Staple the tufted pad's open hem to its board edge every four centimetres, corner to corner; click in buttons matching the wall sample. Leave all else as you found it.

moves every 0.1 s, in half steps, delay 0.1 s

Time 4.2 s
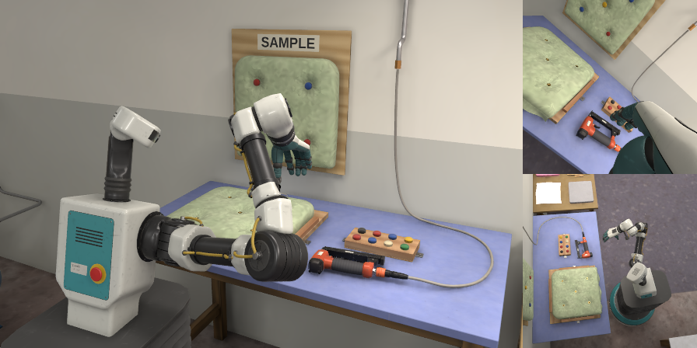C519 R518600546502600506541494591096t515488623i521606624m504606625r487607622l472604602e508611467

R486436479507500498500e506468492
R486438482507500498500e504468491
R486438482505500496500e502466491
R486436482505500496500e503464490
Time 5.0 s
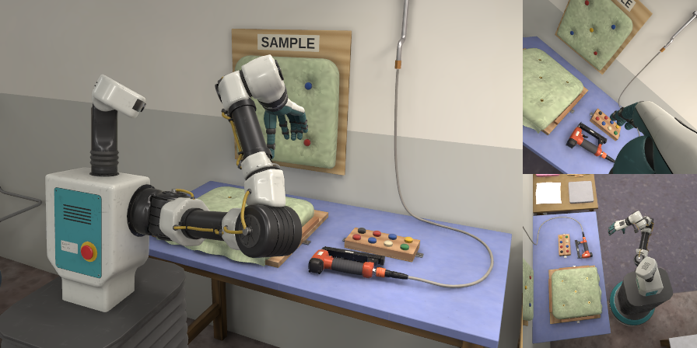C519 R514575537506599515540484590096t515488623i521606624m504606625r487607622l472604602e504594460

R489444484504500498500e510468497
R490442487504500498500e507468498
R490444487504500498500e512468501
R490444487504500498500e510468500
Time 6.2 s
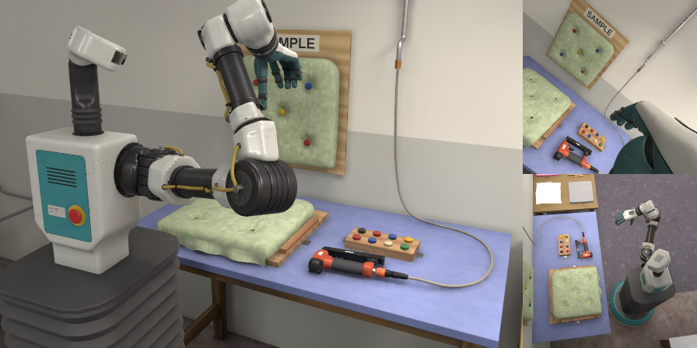C519 R510544527510597523539475588096t515488623i521606624m504606625r487607622l472604602e502570453

R492442494504500498500e507460500
R492448497e514468508
R494448498e503462500
R494446498501500498500e504460501
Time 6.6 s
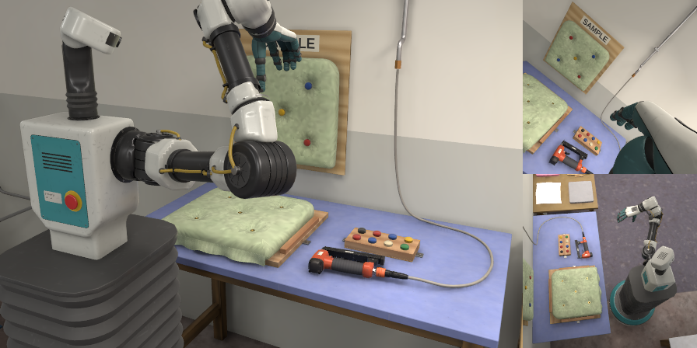C519 R509534526511596525539473588096t515488623i521606624m504606625r487607622l472604602e502561452

R494446498e511462506
R494448498e517466510
R496448499e512464507
R494446501503500500500e511462506
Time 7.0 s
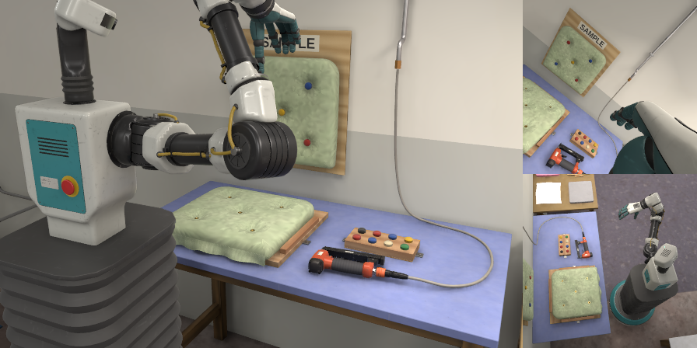C519 R509524524511596526539472588096t515488623i521606624m504606625r487607622l472604602e502553451

R494450501e519468514
R493458502e573494573
R496466505e609500625
R498472509e575494594
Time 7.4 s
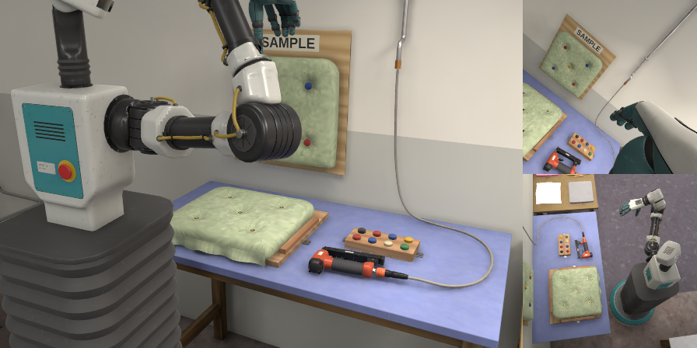C519 R508516523512595527539470587096t515488623i521606624m504606625r487607622l472604602e513549463

R498482509e522488531
Re500496497
hold
hold
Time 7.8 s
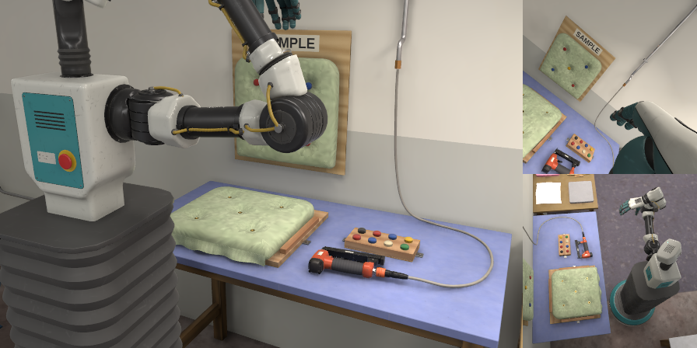C519 R508514524512596527539471587096t515488623i521606624m504606625r487607622l472604602e516548467

hold
hold
R500492507
Rt504502501i500502499
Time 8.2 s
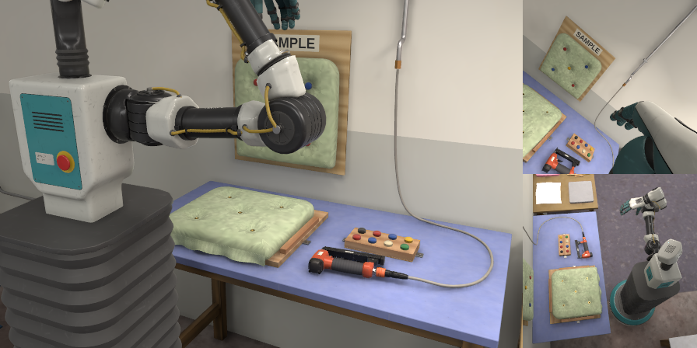C519 R508514523512596527539471587096t515488623i521606624m504606625r487607622l472604602e516548467

Rt531521502i501510496m500507499r500502499
Rt555551491i503526485m500518496r499512496l498503498
Rt556579471i505533477m500532489r497520491l494509493
Rt522590454i505529477m500537480r496532480l490515487
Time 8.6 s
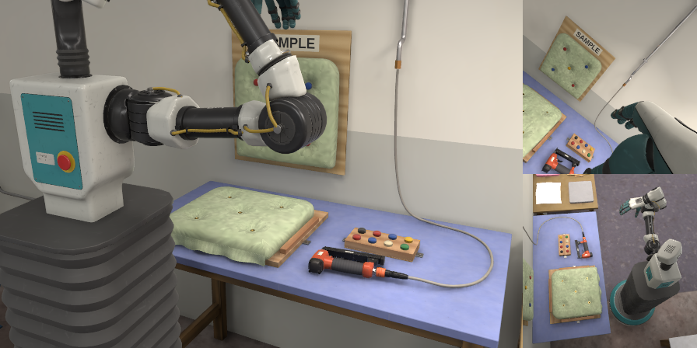C519 R508514523512596527539471587087t557517622i523621617m504618623r487614619l471605602e516548467

Rt491570459m501524485r496525482l490518483
Ri501508491m501512491l493512488
Rt488513493i499499501m500505496r499501499l497503497
Rt493498503i494478518m499485511r500490508l499500499
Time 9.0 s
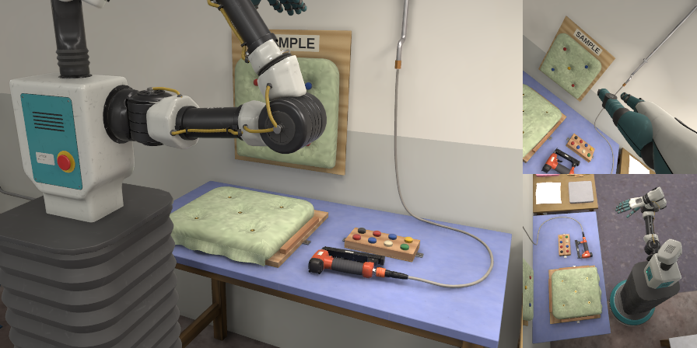C519 R508514524512596527539471587032t563599577i527643598m505649606r483642601l461622587e516548467

Rt492483511i490446530m499436519r502453520l502481513
Rt483468512i492421524m501401491r505413500l508445514
Rt472457504i496430510m502414457r507412462l515422487
Rt470460494i500458499m503455451r506446446l514438461
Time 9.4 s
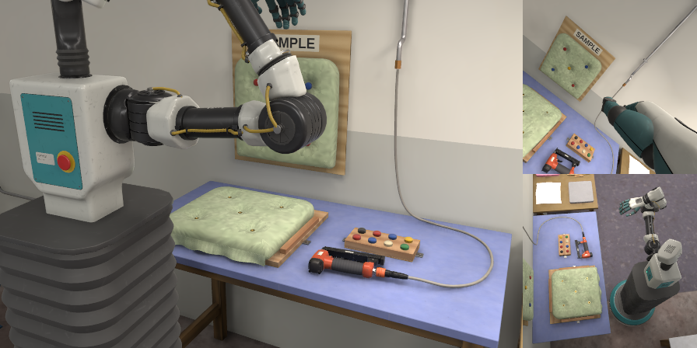C519 R508514523512596527539471587000t549579588i516580629m503568616r485573616l465585604e516548467

Rt479473494i500484497l511472459
Rm500499492
Rt495497497i500498499l501500494
Rt498515508i503508502m500497504r500498505l501499505
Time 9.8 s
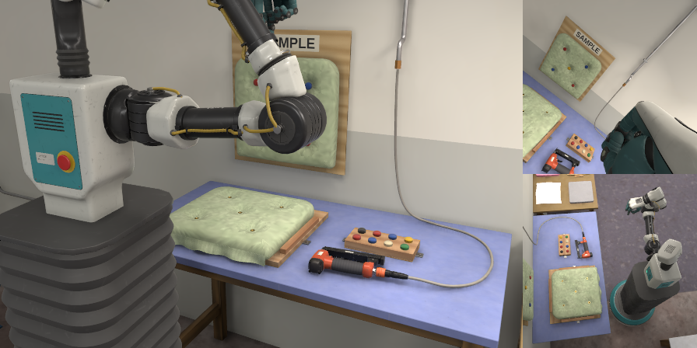C519 R508514523512596527539471587000t524546583i516553626m506544575r490540566l477539562e516548467

Rt499515508i503508502m500502509r499502510l500502508
Rt499507512i503508501m499504510r498502510l498502508
Rt497482520i502508501m499505511r499503510l498503509
Rt497472522i501508500m499506510r499505510l498504508
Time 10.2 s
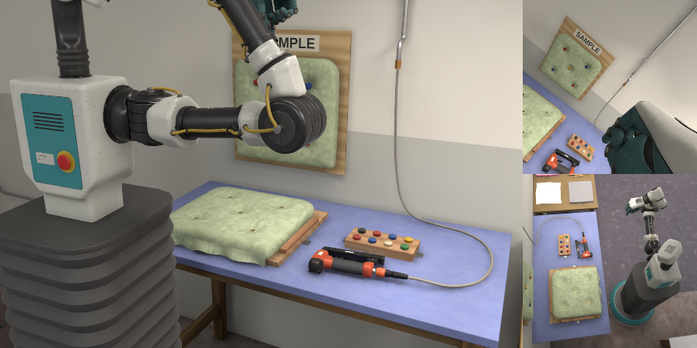C519 R508514523512596527539471587000t522557592i520563628m505546584r489541576l477540569e516548467

Rt497471519i500511500m500507510r500505510l499505508
Rt497475514i500510500m500508510r500506510l499506508
Rt497480510i500512500m500509509r500508509l499506508
Rt498485507i501514499m500510509r499508509l498506507
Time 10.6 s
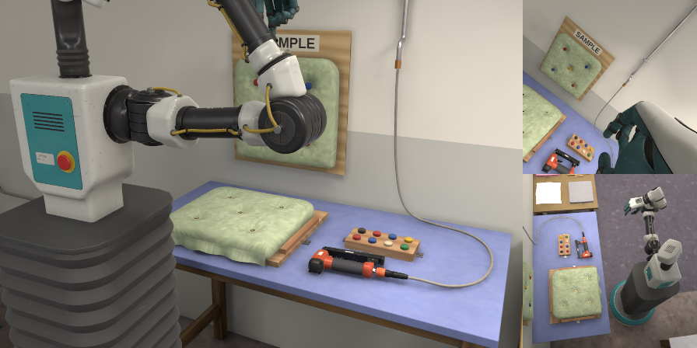C519 R508514523512596527539471587025t518524617i520575628m505554597r489547589l476546580e516548467

Rt498488505i501513499m500511508r499509509l497504506
Rt499491504i501513498m500512508r500507507l497503505
Rt499493503i500511498m500513507r500505506l498502504
Rm500510506r500503505l499501504
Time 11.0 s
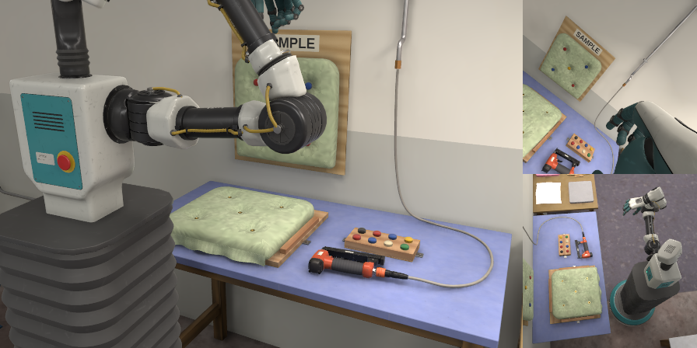C519 R508514523512596527539471587056t515508624i521592627m505567608r488557599l472551588e516548467

Rt500498500m500508505r500502505l499501504
Rm500505504r500502505l499501504
Rm500504504r500503505l499502504
R498492509m499504504r500503505l499502504
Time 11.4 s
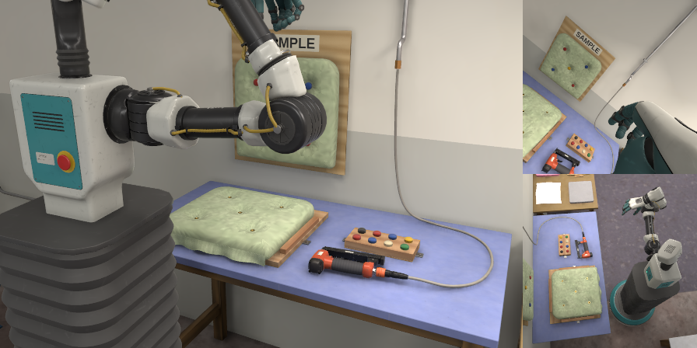C519 R508514523512596527539471587067t515506624i521597625m505577615r488561606l471553593e516548467

R504490518499498502500m499504504r500503505l499503504e504496505
R510488527499494502500m500504504r500504504l499503504e508496513
R517486538499490502500m500504504r500504504l499503503e511496518
R525486546500488503500m500505503r500504504l500503503
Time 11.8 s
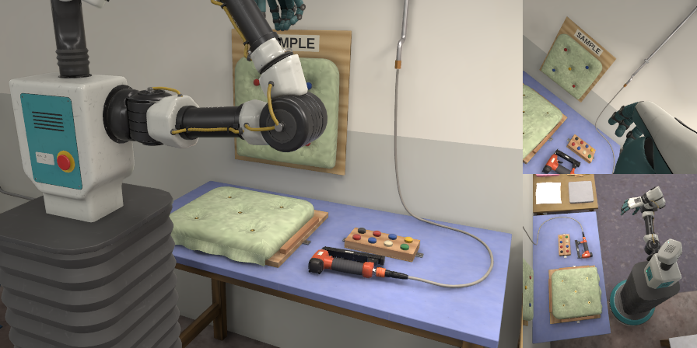C519 R510513526510596527537471588069t515506624i521597625m504583620r488565612l469556598e518547470

R534488558499486504500m500505503r500504504l500503503
R539492567499486504500m500506503r500504504l500503503
R547498578501484506500m500505503r500504504l500504503
R555508586500484507500m500504502r500504503l500504503
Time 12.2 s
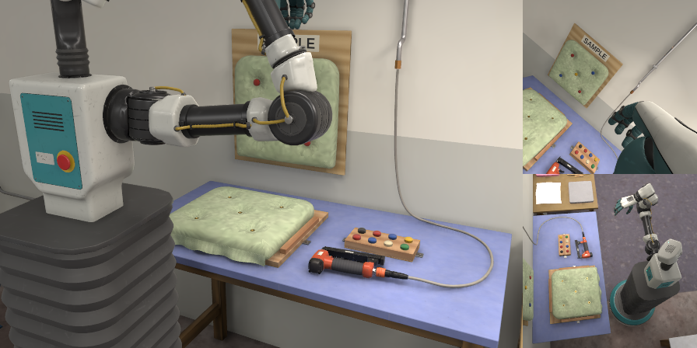C519 R518513538504596527529473592073t515505624i521597625m504589624r488570617l469560602e522548479

R563520592500486507500r500505503l501504503
R570534600500488510500r500505503l501504502
R576552605500488510500l501505502
R582572607500488510500l501505502
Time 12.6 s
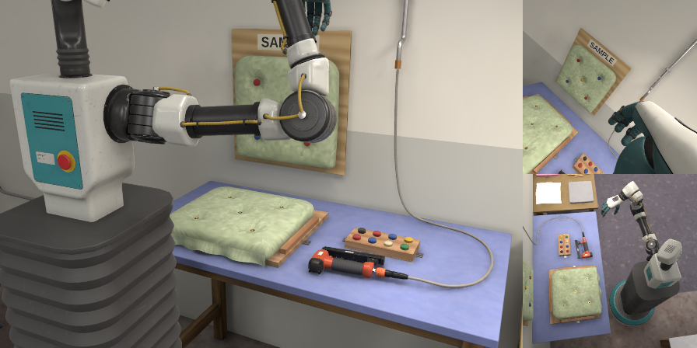C519 R531519556494596527521475595074t515505624i521597625m504592625r488577621l470565605e526552490

R584592608500490510500l502505502
R584614608502492511500l502505501
R581636609502492511500l501505501
R577662601503492510500l500505501
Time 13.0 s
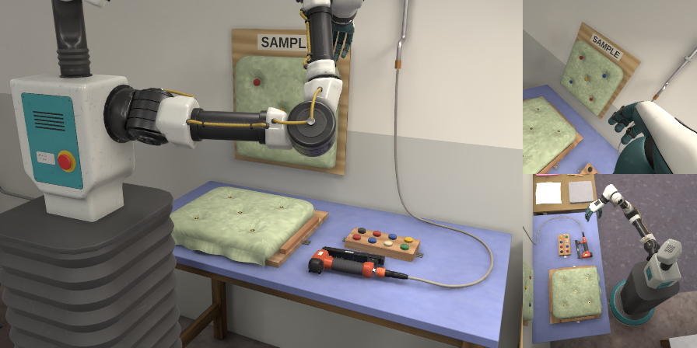C519 R548540578484595526516477596074t515505624i521597625m504592625r488577622l471572607e528564500

R568682589503494510500
R561700571500498507500l500503501
R548714553498500506500l500504501
R535722534495502504500
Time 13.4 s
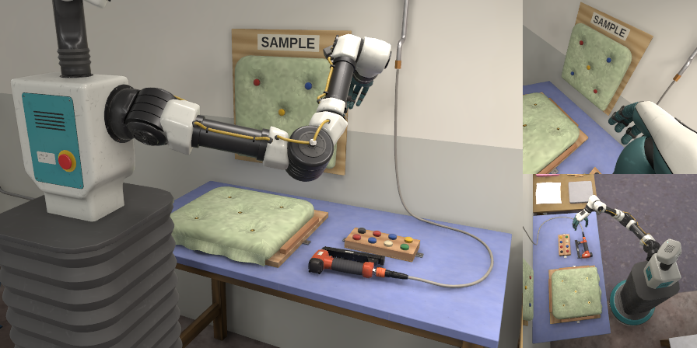C519 R562578595476594525513477596074t515505624i521597625m504592625r488577622l471577609e524581508

R522722511493504502500
R510712493492504501500
R498700479490504500500
R488684469488504499500
